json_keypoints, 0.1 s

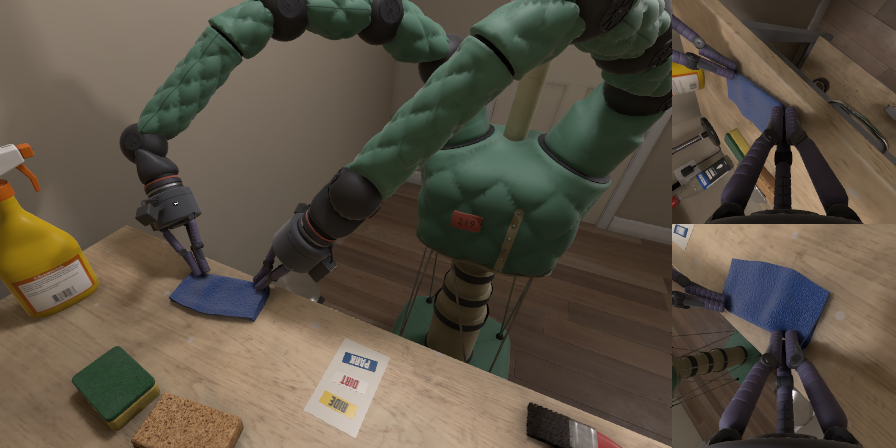R 582 -450 901, 26 59 -76, 90 -43 -2, 6. L 559 -331 902, 26 -59 -77, -75 38 -54, 4. Camera 894 -18 1352, -72 -36 -59, -45 89 1
{"right": {"points": [550.0, -521.0, 992.3, 570.2, -444.6, 901.2, 593.2, -455.6, 900.6]}, "left": {"points": [527.4, -260.3, 993.8, 549.4, -326.2, 895.2, 567.7, -335.3, 908.3]}}

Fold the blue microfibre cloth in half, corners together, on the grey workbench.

{"right": {"points": [549.7, -521.4, 993.2, 563.2, -441.8, 902.1, 600.7, -459.7, 901.4]}, "left": {"points": [526.1, -260.4, 994.0, 541.9, -323.1, 890.7, 573.7, -339.0, 913.9]}}
